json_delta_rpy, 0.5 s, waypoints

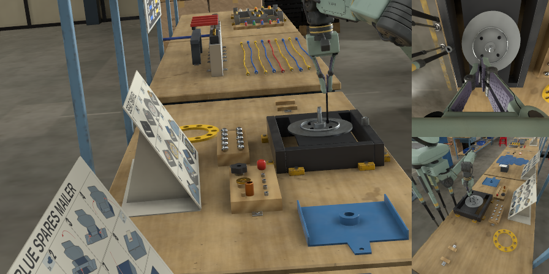R 514 -58 179, -5 2 -100, 100 -6 -5, 3. Base. Camera 797 1758 614, 4 -96 -29, -100 -1 -9

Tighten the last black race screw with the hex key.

{"arm": {"position": {"x": 0.0, "y": 0.0, "z": -3.8}, "grip": 0.00}}
